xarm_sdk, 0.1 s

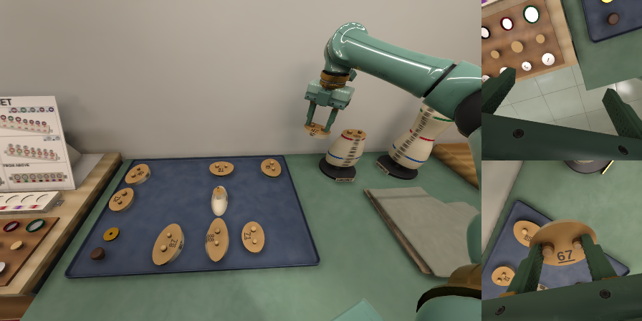R 526 -449 232, 0 2 -100, -90 -44 -1, 49. L 518 386 261, 0 0 -100, -78 -62 0, 110. Base. Camera 168 -33 521, 69 -29 -67, -39 -92 0
right.set_servo_cartesian([526.2, -449.4, 232.1, -179.6, 0.8, -63.9])
right.set_gripper_position(376)
left.set_servo_cartesian([517.9, 386.5, 261.4, 179.8, 0.2, -51.6])
left.set_gripper_position(850)
base.move(0.0, 0.0, 0.0)

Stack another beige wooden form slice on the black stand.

right.set_servo_cartesian([525.1, -455.0, 232.4, -179.6, 0.9, -62.7])
right.set_gripper_position(299)
left.set_servo_cartesian([517.6, 386.3, 261.6, 179.8, 0.2, -51.6])
